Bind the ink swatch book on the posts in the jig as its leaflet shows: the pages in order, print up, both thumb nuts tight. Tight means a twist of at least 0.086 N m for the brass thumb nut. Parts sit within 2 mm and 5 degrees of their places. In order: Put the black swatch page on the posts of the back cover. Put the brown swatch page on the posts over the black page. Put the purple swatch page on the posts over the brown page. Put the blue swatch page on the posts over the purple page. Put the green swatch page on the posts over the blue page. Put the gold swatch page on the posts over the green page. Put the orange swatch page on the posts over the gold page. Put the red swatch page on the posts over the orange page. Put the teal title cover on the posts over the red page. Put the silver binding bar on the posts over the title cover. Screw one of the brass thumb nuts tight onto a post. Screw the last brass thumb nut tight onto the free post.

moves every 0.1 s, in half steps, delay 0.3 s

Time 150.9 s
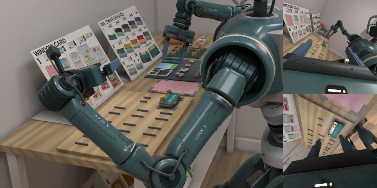C523 R523628633471592473592534518060e604598677 L468592509530508595591467474110e507637452

hold
hold
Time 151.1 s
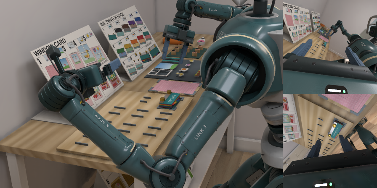C523 R523628633471592473592534518060e604598677 L468592509530508595591467474110e507637452

done
